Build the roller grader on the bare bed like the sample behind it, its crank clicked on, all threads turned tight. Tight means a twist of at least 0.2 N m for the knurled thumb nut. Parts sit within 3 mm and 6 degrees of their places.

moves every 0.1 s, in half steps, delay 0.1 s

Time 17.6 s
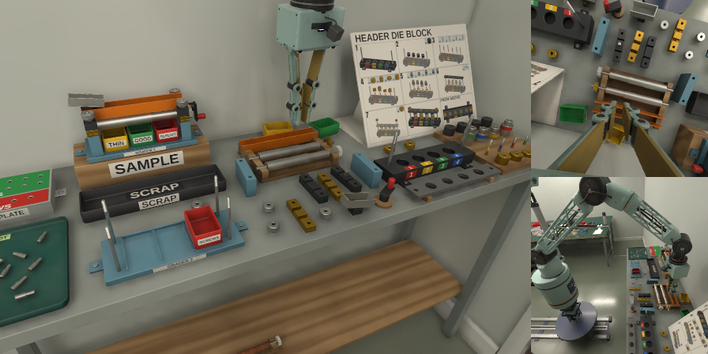C534 R526589458498600501414499448015e545441356

R551520591502496497500
R542518573502498497500
R534512557504498498500
R523510541504498498500
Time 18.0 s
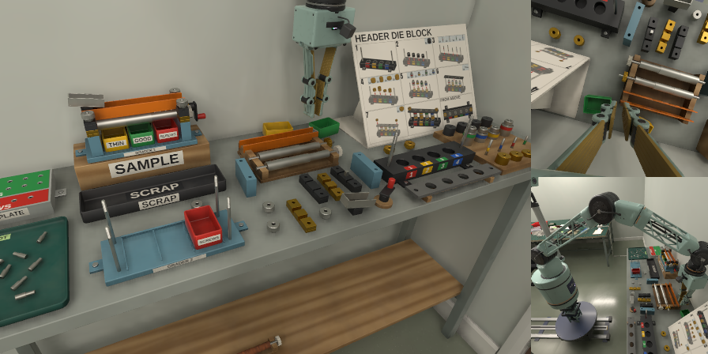C534 R536592475499600498416498446015e551459368

R515508527
R507504513
hold
hold
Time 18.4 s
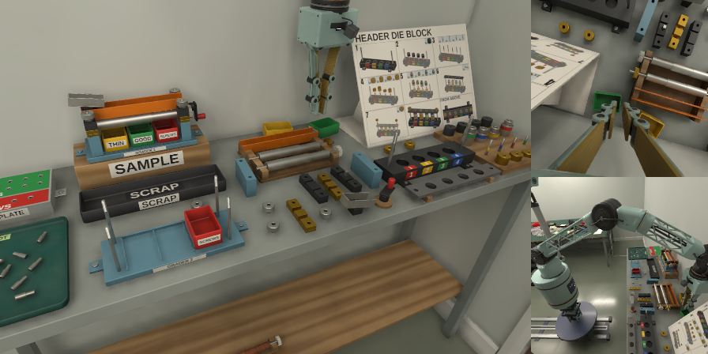C534 R539594480500600499416499445015e552466372

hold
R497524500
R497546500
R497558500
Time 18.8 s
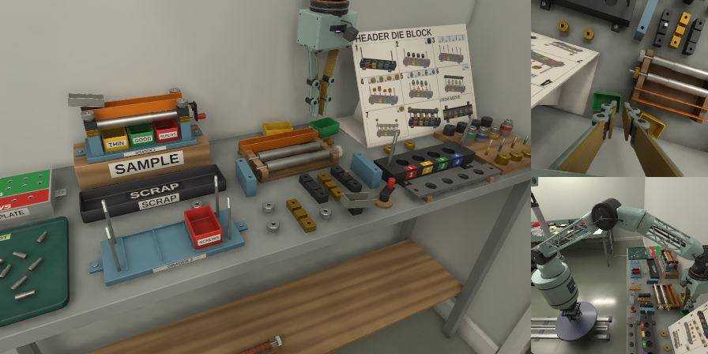C534 R538597480500600500416500445015e552466372

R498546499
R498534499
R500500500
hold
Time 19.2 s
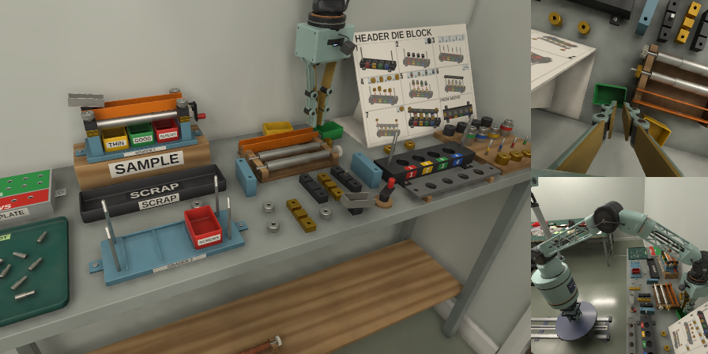C534 R538602480500600501416500446015e552469373

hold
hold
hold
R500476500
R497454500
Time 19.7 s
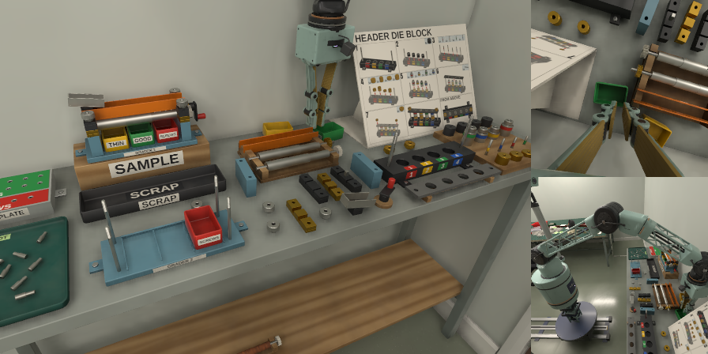C534 R538603480500600500416500446015e552470374

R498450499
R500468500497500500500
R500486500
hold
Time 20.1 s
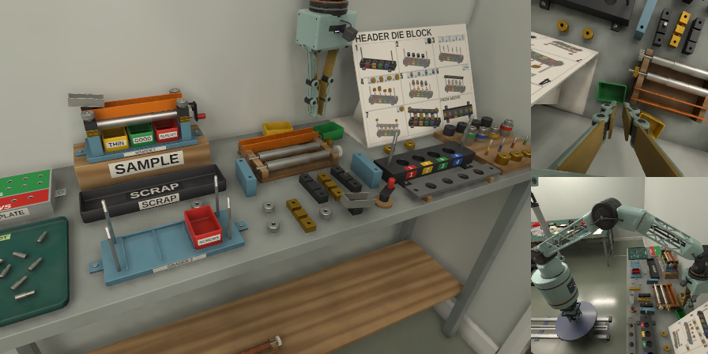C534 R538594480500600500416500446015e552465372

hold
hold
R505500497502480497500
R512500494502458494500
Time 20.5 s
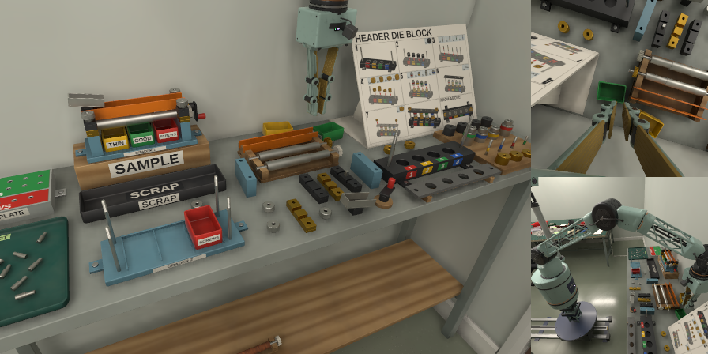C534 R538594480500600499416499446015e552466372

R516498490503440492500
R521500489503430490500
R521498486501426488500
R521498486500424487500
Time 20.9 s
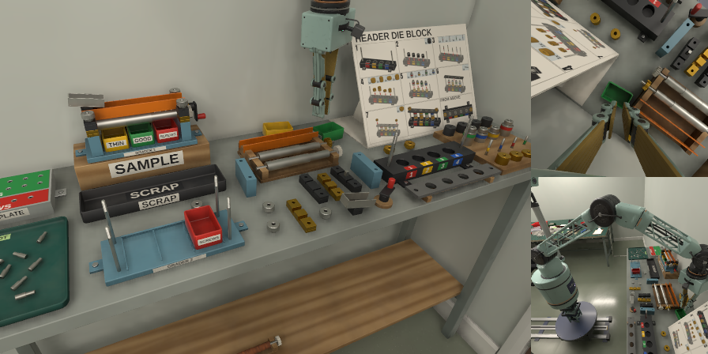C534 R541594478505600503446505416015e552461369

R521502486498424486500
R521498486498424486500
R520498488496428486500
R520500488494434485500
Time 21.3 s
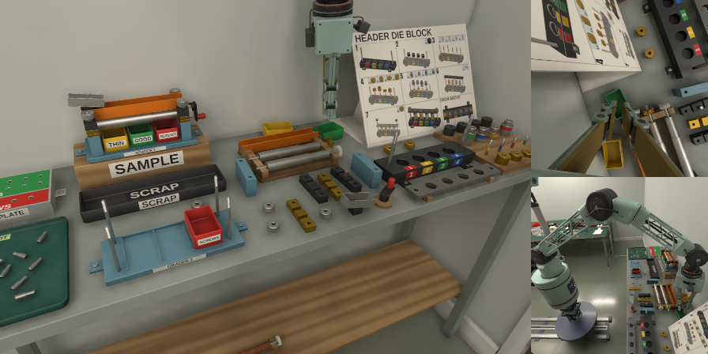C534 R546594476511599507502507400015e551455366

R516500492496446486500
R512498491496458489500
R509498495496470492500
R505502497497480495500
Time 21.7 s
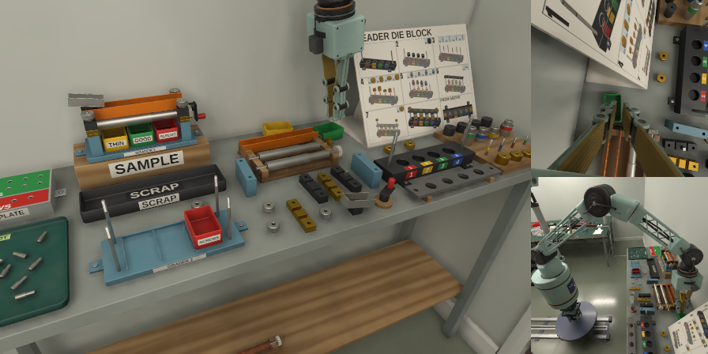C534 R550594473517598510544502410015e551451364

hold
R500500500500498500500
hold
hold
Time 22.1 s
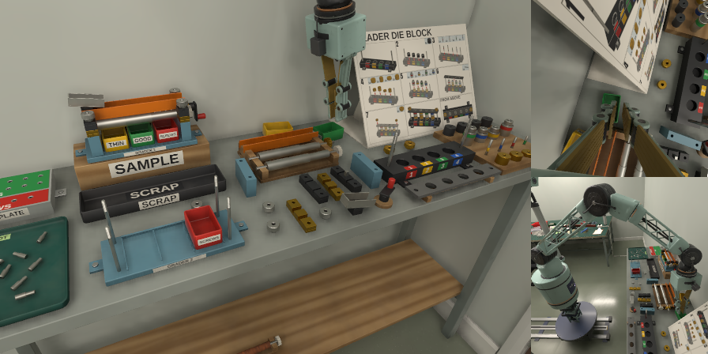C534 R550594473518598511553500415015e550451363

R501524498
R501548498
R502558501
R500548500
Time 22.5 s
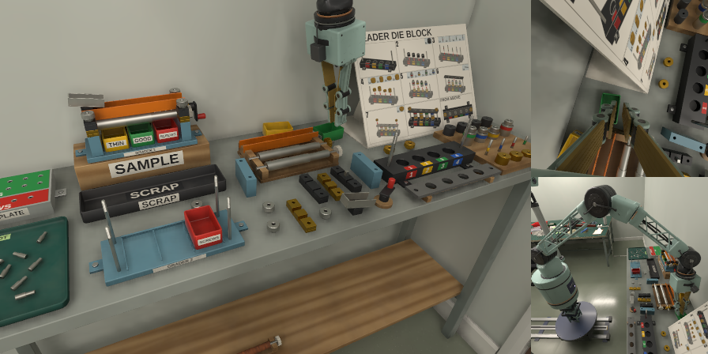C534 R551599473518598510553500415015e550454365

R501536498
R500530500
R500514500
hold
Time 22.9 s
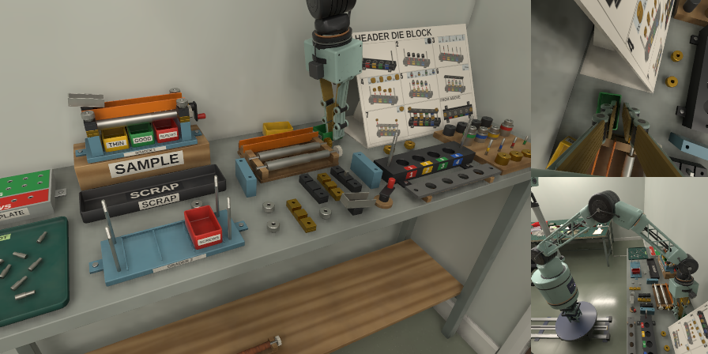C534 R551608473518598510553500415015e550458368

hold
R500500500
R500502500500500500485
hold
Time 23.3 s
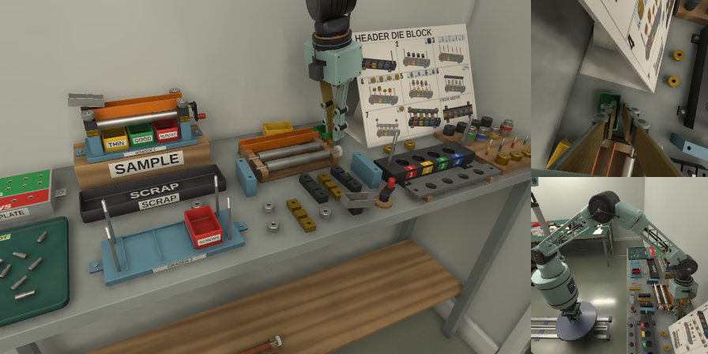C534 R551608473518598511553500415015e550458368

hold
hold
hold
hold
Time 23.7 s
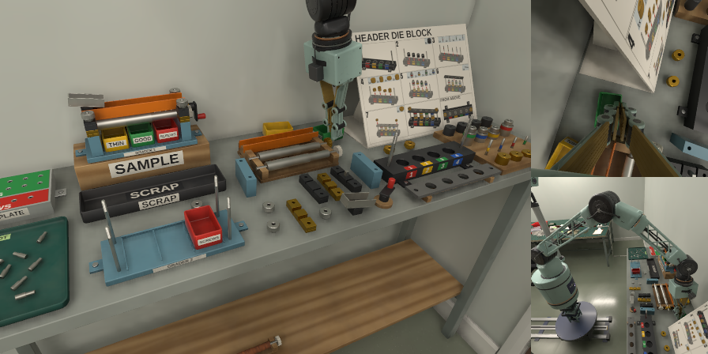C534 R551608473518598511553500415001e550459368

R500466500
R498432499500502500500
R490400490499506502500
R479398478499510502500
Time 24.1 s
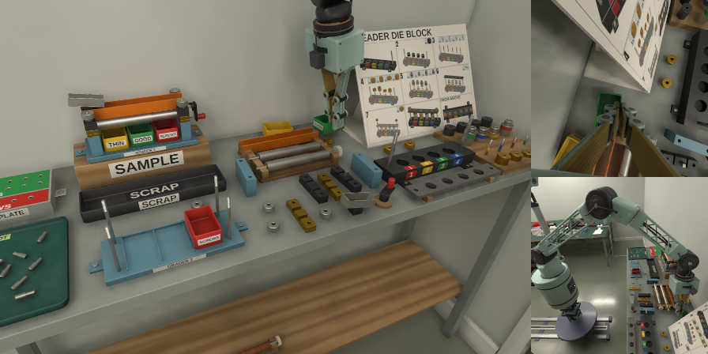C534 R550598472517598511552501414001e550454365

R459412452498522503500
R439436432498532503500
R423468417498538503500
R416486409496542505500
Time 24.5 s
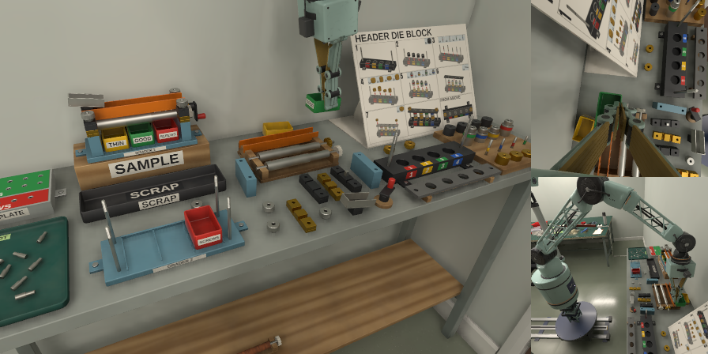C534 R540582461517598509535503406001e547440355

R415496405493544505500
R413498404493544505500
R412498405493544505500
R415496405493544505500
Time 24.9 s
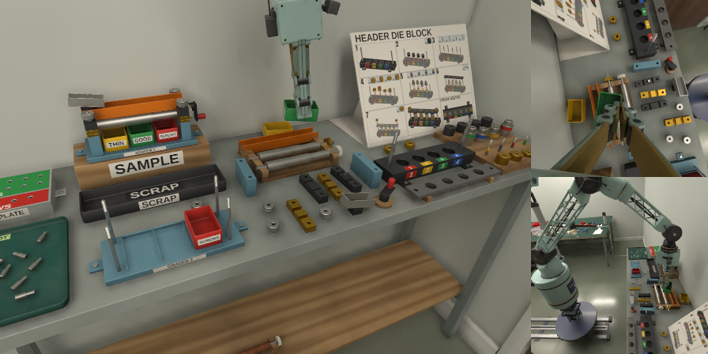C534 R522580440516599504503503400001e537430345

R415496405493544505500
R413496404493546505500
R415498405495546503500
R415496405493544502500
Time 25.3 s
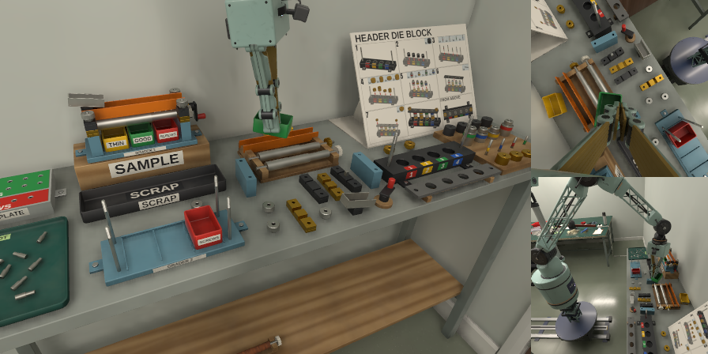C534 R503579419514599498470502405001e528424336

R412496405493544502500
R412496405493544502500
R413496404493544499500
R415496405493544499500
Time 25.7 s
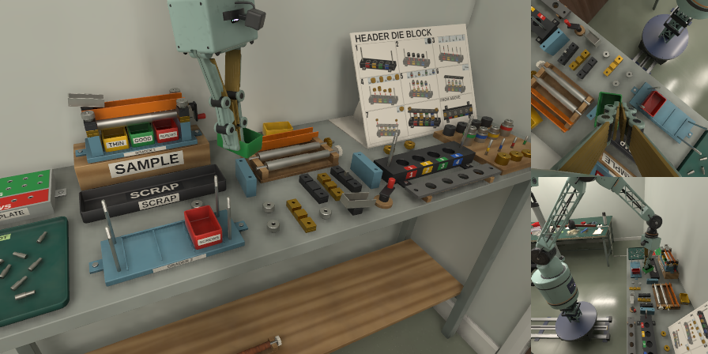C534 R485578399512599492440501420001e519419327

R415498405493544499500
R415498405493544499500
R421512413493540499500
R433530424493536499500
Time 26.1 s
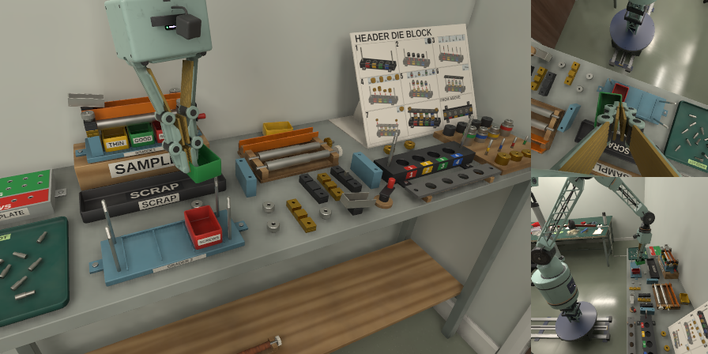C534 R467577378511598486418501443001e509416318

R449552445494526501500
R467564464494516501500
R484566482496510502500
R493560492
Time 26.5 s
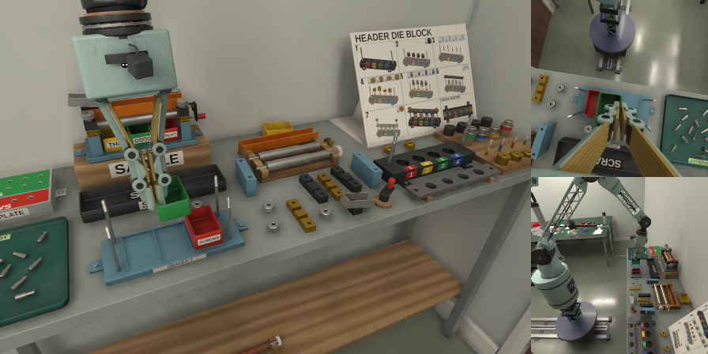C534 R457588367510598481409501458001e501420317

R498546499500502503500
R498532499
R500516500
hold
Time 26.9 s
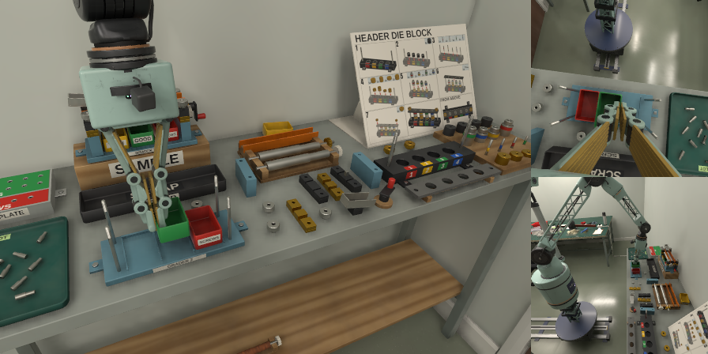C534 R457597366508598481409500459001e497426321

hold
hold
R501514498
R500528497500498500500
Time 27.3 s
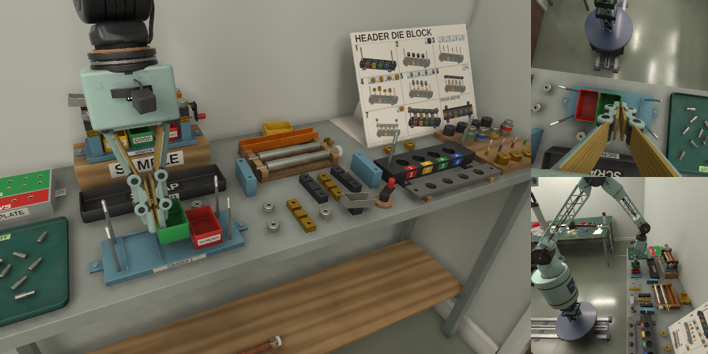C534 R457598367508598481409500459001e497426321

R500532497
R501526498
R500518500
R500514500
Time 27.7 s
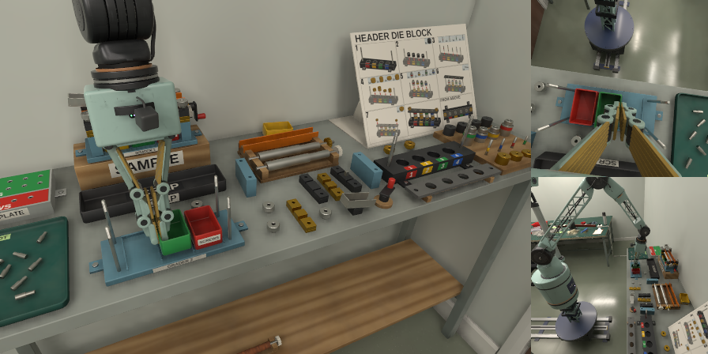C534 R457604366508598481409500458001e495429323

R500508500
hold
hold
R500500500500500500510
R500500500500500500509
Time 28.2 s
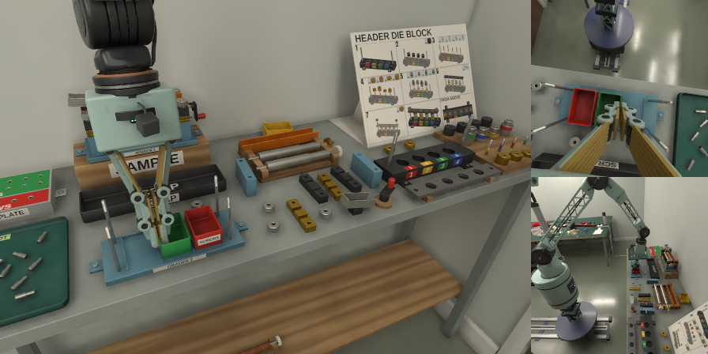C534 R457606366508598481409500458001e495430324

hold
hold
hold
hold
R500470500
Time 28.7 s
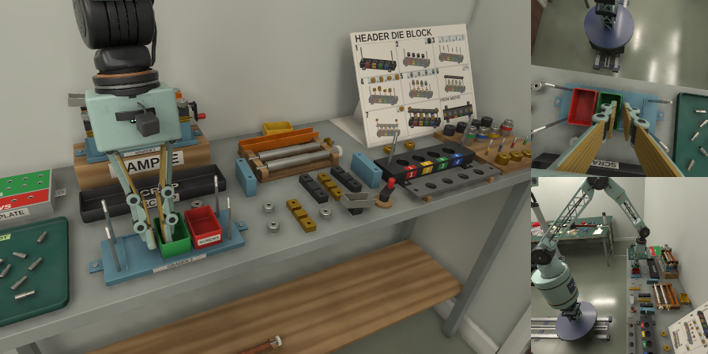C534 R457606366508598481409500458015e495430324

R502438501
R509412515
R520412533503502500500
R534434560503504500500
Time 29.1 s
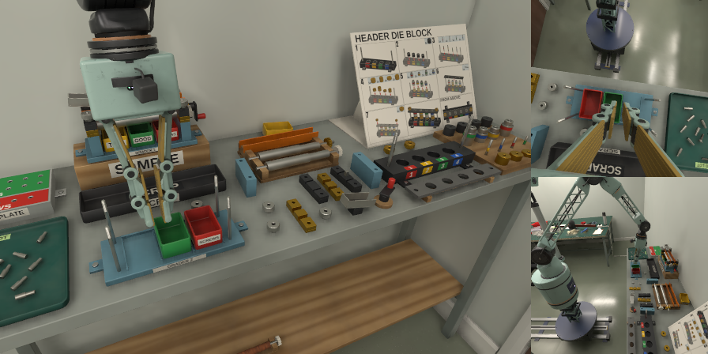C534 R458592369508598482409500459015e499424320

R547462583504504501500
R556492600507504501500
R561506604507506501500
R561512607509506502500
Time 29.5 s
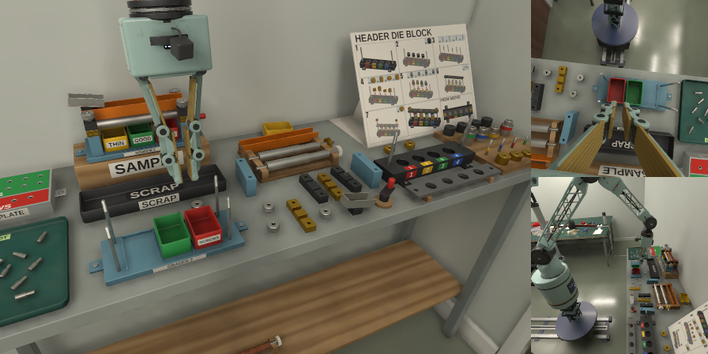C534 R469584387506599486408500462015e508421323

R563514608510504500500
R562512605512504501500
R561512607512506501500
R563512608512506501500
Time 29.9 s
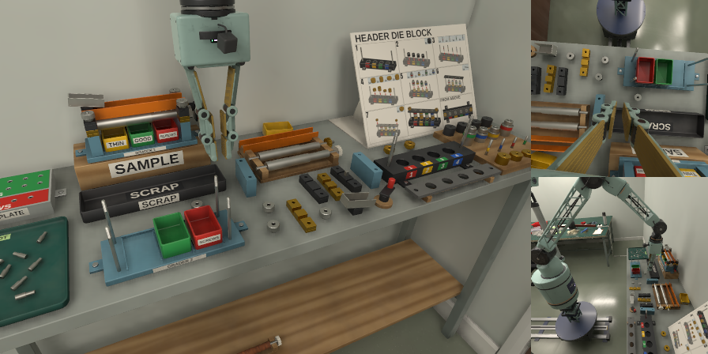C534 R482587410504599490406500466015e517427334

R561512607514506501500
R561514607514506501500
R563512608513504503500
R563514608512504501500
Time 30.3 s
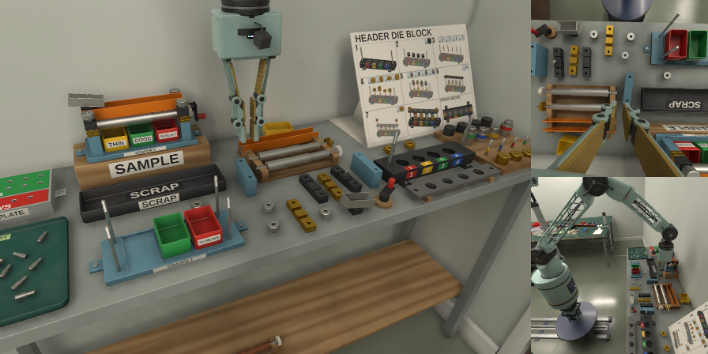C534 R495589433502600496405501470015e525434345

R563512608512506501500
R561512607513506503500
R561514607513506503500
R558512601513506503500
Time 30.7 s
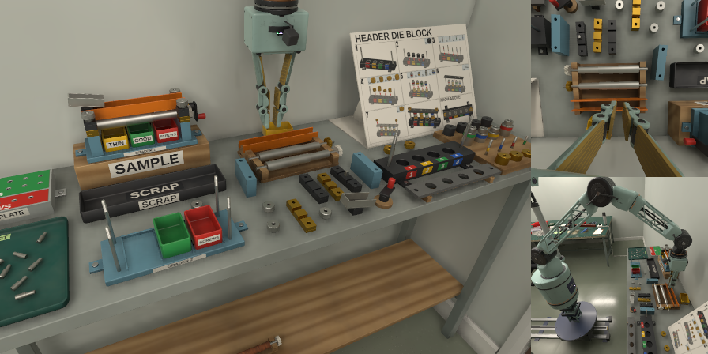C534 R508591456500600501403500474015e534445356

R552512592512504501500
R545508576512504501500
R535510563512504501500
R524506544
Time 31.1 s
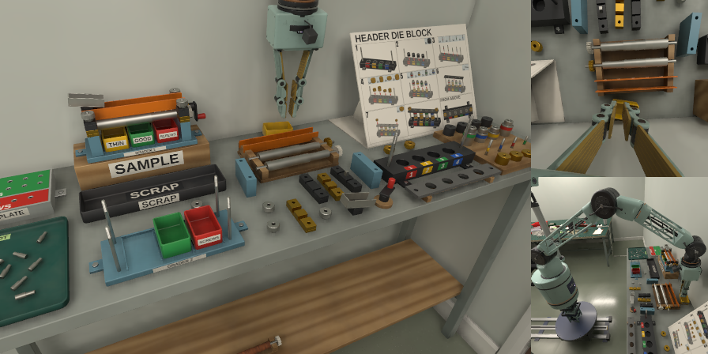C534 R519593475498600506403499478015e541456365

R515504530
R507502513
R503502505
hold
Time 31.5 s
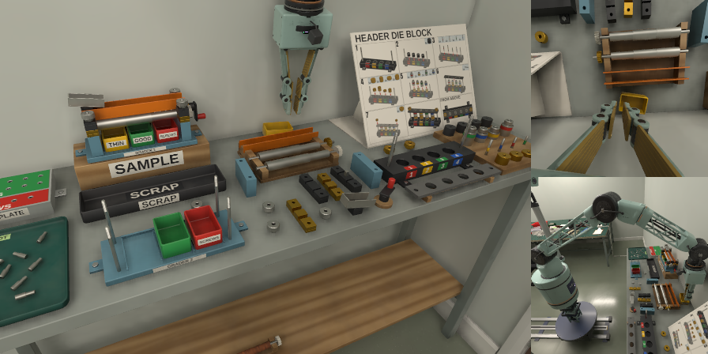C534 R522594480498600509402500478015e544460368

R500500500503500500500
hold
hold
R497524500
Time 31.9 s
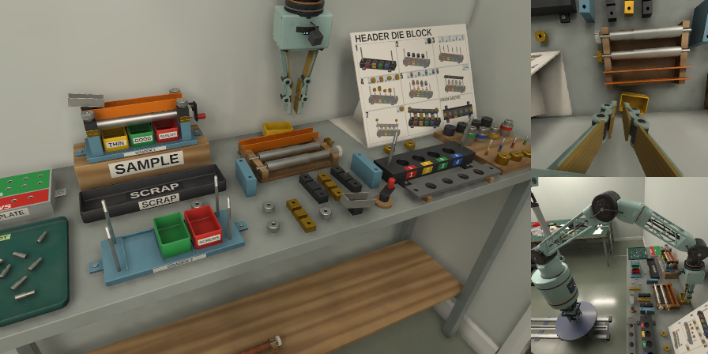C534 R522594480498599510402500478015e544459367

R496546499
R496554499
R498546499
R500534500
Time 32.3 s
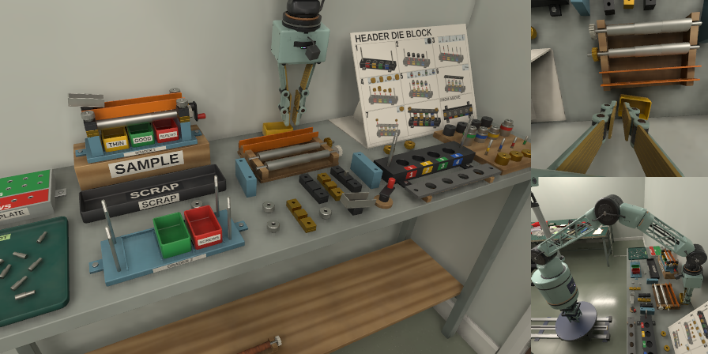C534 R521603480498600510402500478015e543463369

R500526500
R500512497
hold
hold
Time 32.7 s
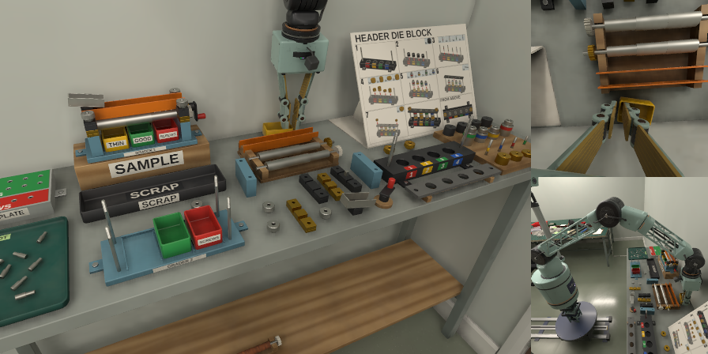C534 R521607480498599510402500478015e543466370

hold
R499502502500502500485
hold
R500500500
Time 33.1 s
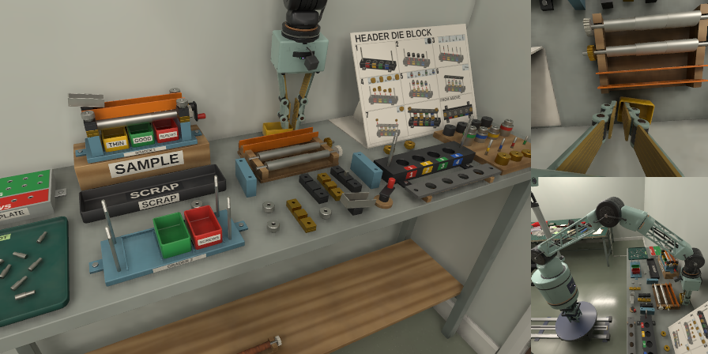C534 R521607480498599510402500479015e543466370

hold
hold
hold
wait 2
R500468500
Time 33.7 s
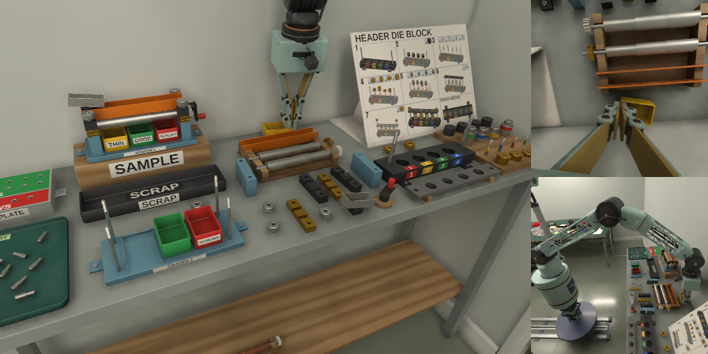C534 R521607480498599510402500479001e543466370

R498436496
R489416479498506499500
R477424459497514500500
R459446429497522500500
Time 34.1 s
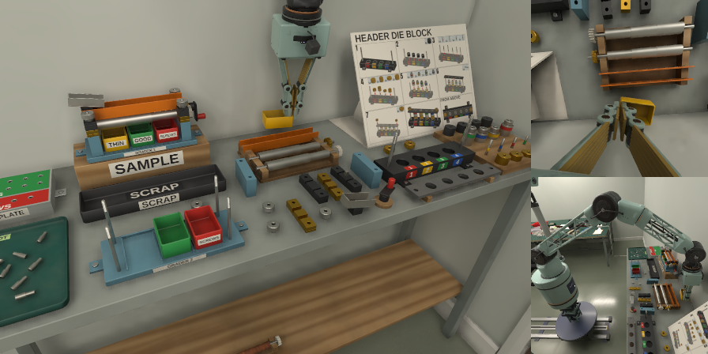C534 R520596478498599511402500481001e543458366

R449470406496528499500
R440492395496532499500
R440496392493534499500
R438498391493534499500
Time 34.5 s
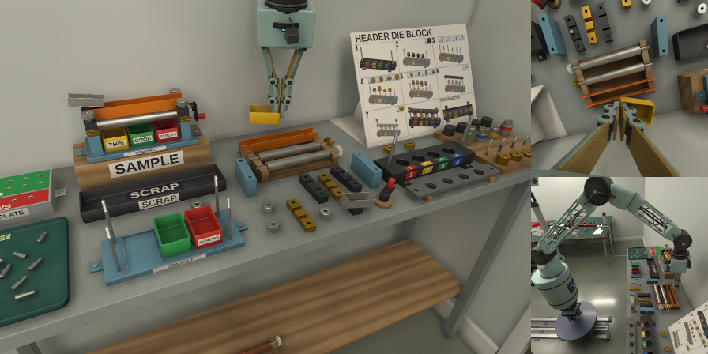C534 R510588460500599512400499501001e536441354

R440500392493534499500
R438498391494534501500
R438498391494532501500
R440498389494532501500
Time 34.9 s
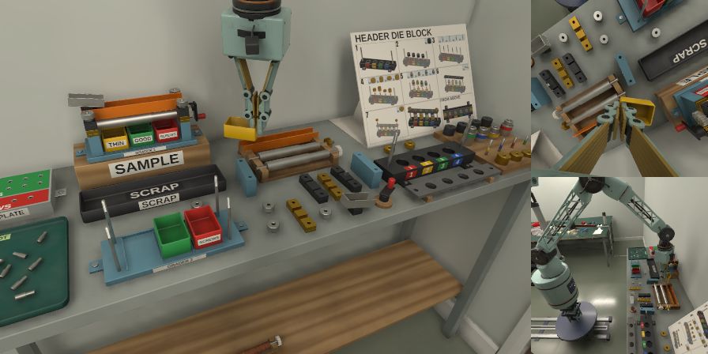C534 R497588436502599510404499527001e527429341

R440498392494534501500
R440498392494534501500
R438500391494534501500
R437500392496534499500
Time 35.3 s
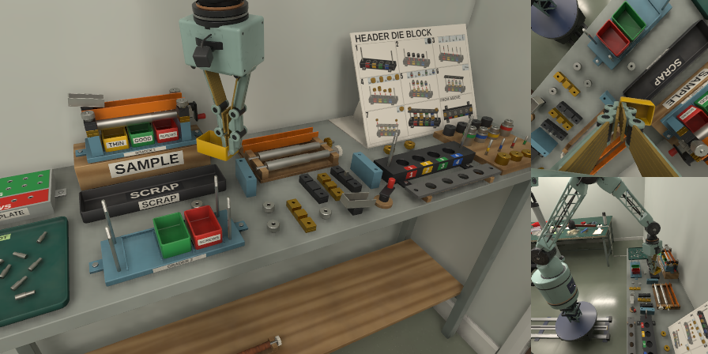C534 R484587411504600509414499550001e518421329

R439498393496534499500
R438498391496534499500
R440498392497534500500
R439500393497534500500
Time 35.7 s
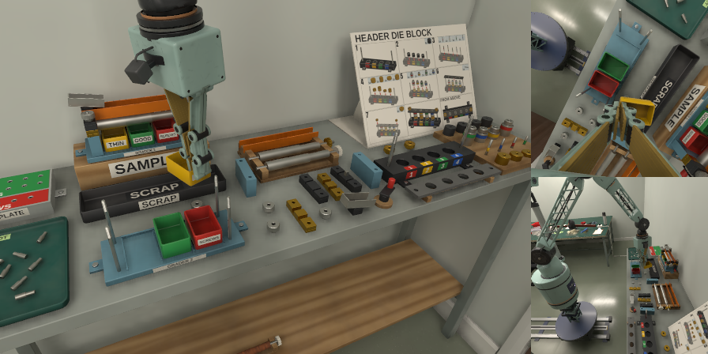C534 R471587387507599508430500571001e509415316

R440500395497534500500
R444504400497530500500
R450512415496526502500
R464530439494520501500
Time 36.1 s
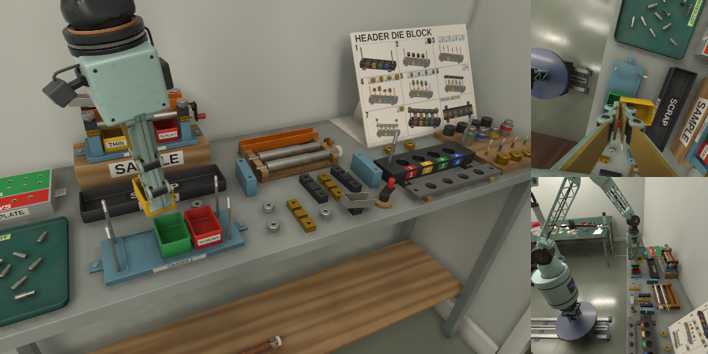C534 R458587364509599507449499586001e500411304

R478544463494512501500
R490544484496506502500
R498532496
R500516500
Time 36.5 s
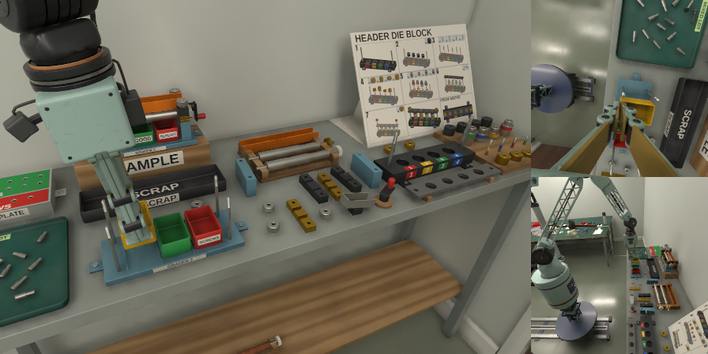C534 R453595355510599504459501591001e493415303

hold
hold
hold
R500514500501500498500
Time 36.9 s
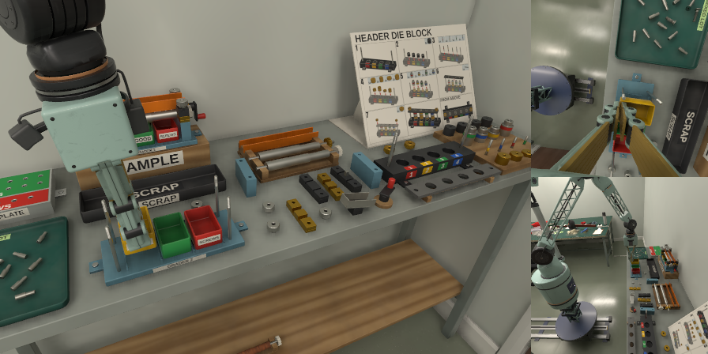C534 R453597355509600504459500591001e493416304

R500528500
R498532499
R498524499
R500518500
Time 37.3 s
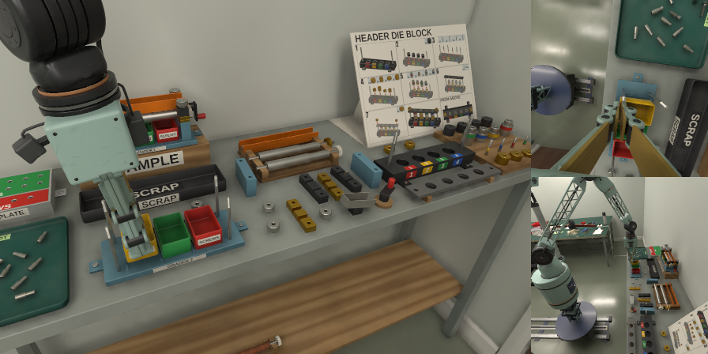C534 R453602355510599504459501591001e490419306

R500514500
R500508500
hold
hold
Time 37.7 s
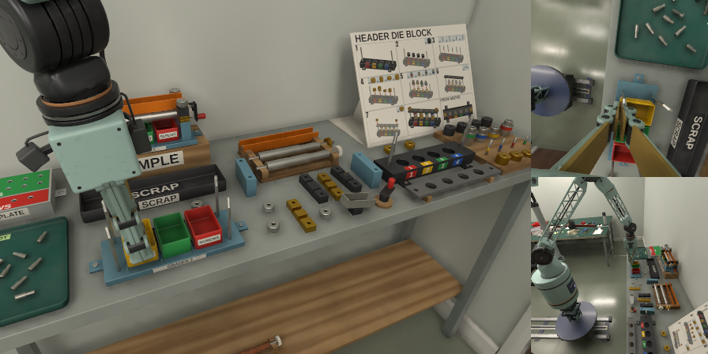C534 R453604354509599504459500591001e490420307

R500506500
R500504500
R502504501
hold
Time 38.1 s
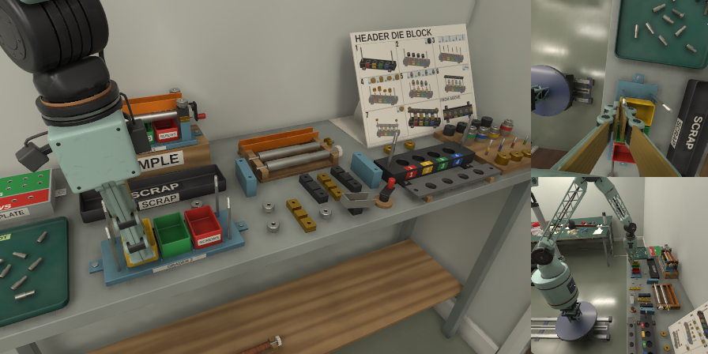C534 R453604354510599504459500591001e490420306

R500504500
R496502499
hold
hold
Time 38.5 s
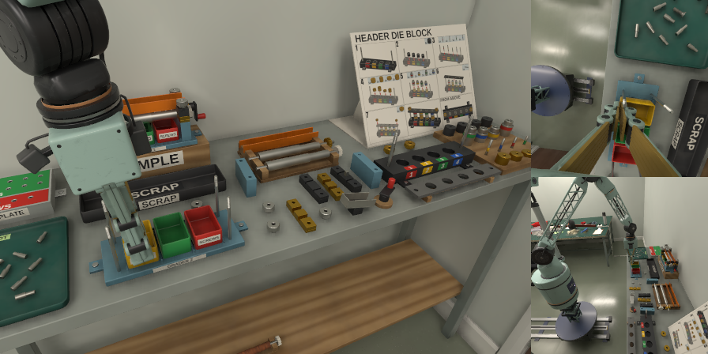C534 R453604354510599504459500591001e489420307

R500500500
hold
hold
hold
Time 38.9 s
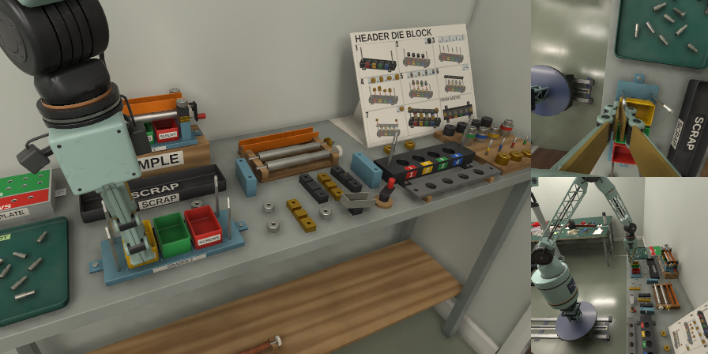C534 R453604355510599504459500591001e489420307

R500502500
hold
hold
hold
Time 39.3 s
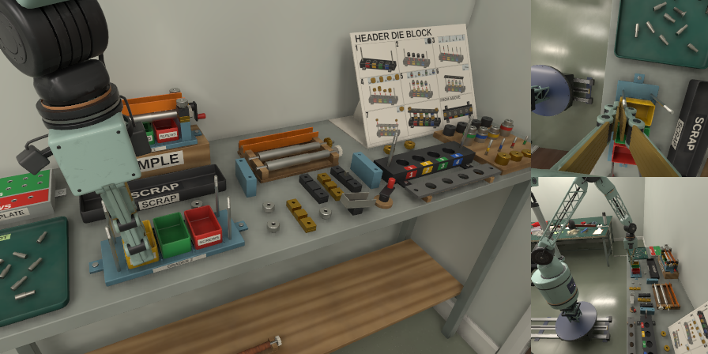C534 R453605355510599504459500591001e489420307

R499500502500500500528
hold
hold
hold
hold
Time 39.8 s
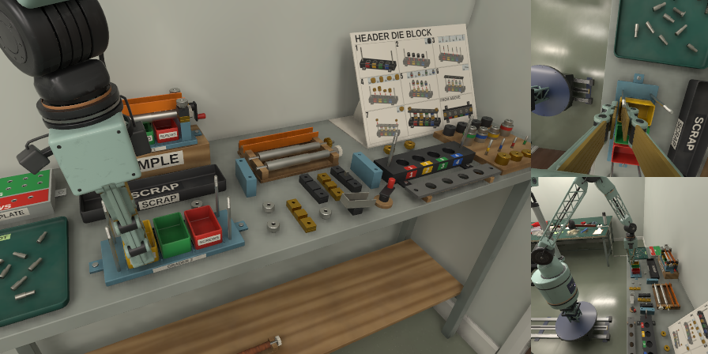C534 R453605355510599504459500591017e489420307

hold
hold
hold
R500472500
R500440500
